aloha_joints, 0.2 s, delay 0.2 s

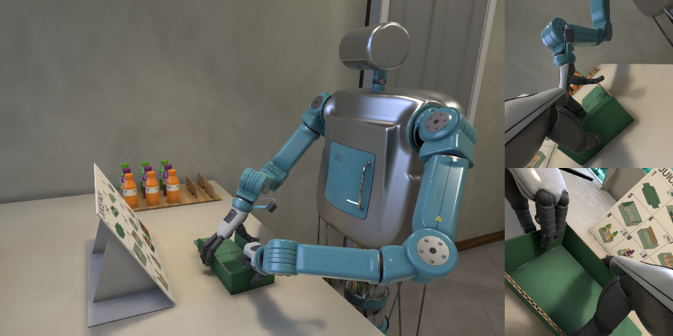R joints 36 16 -50 100 15 -87 43, 460 -62 881, -15 -2 -99, 98 15 -15, 96, tips 15 -37 105, 21 129 107, 4 130 108. L joints 39 29 -46 81 97 -59 -70, 455 63 888, 3 -37 -93, -5 93 -37, 6, tips 15 -30 124, 16 -56 125, 7 -46 63. Torso joints 371. Base. Camera 787 809 1408, -39 -88 -27, -92 40 2
[0.677, 0.512, -0.811, 1.421, 1.686, -1.023, -1.220, 0.06, 0.015, -0.030, 0.124, 0.016, -0.056, 0.125, 0.007, -0.046, 0.063, 0.631, 0.273, -0.881, 1.753, 0.264, -1.525, 0.759, 1.00, 0.015, -0.037, 0.105, 0.021, 0.129, 0.107, 0.004, 0.130, 0.108, 0.371, 0.000, 0.000, 0.000]

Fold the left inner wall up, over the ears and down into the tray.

[0.580, 0.456, -0.658, 1.270, 1.937, -1.095, -1.533, 0.00, 0.018, -0.060, 0.113, 0.021, -0.032, 0.113, 0.006, -0.045, 0.063, 0.592, 0.291, -0.904, 1.752, 0.201, -1.458, 0.784, 1.00, 0.017, -0.026, 0.112, 0.020, 0.128, 0.108, 0.004, 0.130, 0.109, 0.370, 0.000, 0.000, 0.000]
